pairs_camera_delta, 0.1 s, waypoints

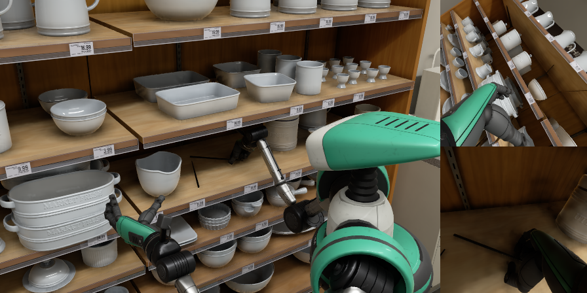R 39 57 1765, -48 78 41, 14 -39 91, 12, tips 18 28 107, 17 66 108, 7 44 74, -10 40 66, -21 39 60. L -200 128 1064, -3 -55 83, 100 -2 2, 96, tips 15 12 123, 21 -106 124, 4 -106 125, -13 -107 122, -28 -104 102. Camera 760, 1 -92 -40

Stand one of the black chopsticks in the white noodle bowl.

R: position x=+0 y=+2 z=+1 grip=-7 thumb thumb_x=+0 thumb_y=+5 thumb_z=+0 index index_x=+1 index_y=-5 index_z=+0 middle middle_x=+0 middle_y=+0 middle_z=+0 ring ring_x=+0 ring_y=+0 ring_z=+0 little little_x=+0 little_y=+0 little_z=-1 | L: position x=+0 y=+0 z=+0
